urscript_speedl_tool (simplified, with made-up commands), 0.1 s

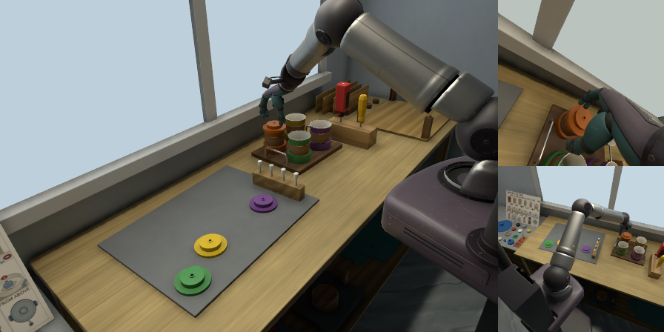R 57 479 1185, 0 100 4, -57 -4 82, 73, tips 15 2 124, 24 91 125, 7 91 126, -10 41 64, -22 39 58. Base. Camera 645, -3 49 87, 100 5 0

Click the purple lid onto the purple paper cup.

speedl(in_tool([0.167, -0.166, -0.015, -0.01, 0.09, -0.14]), a=5)
rq_move(63)
set_thumb([0.000, 0.000, 0.000])
set_index([0.000, 0.000, 0.000])
set_middle([0.000, 0.000, 0.000])
set_ring([0.000, 0.000, 0.000])
set_little([0.000, 0.000, 0.000])
set_base([0.000, 0.000, 0.00])
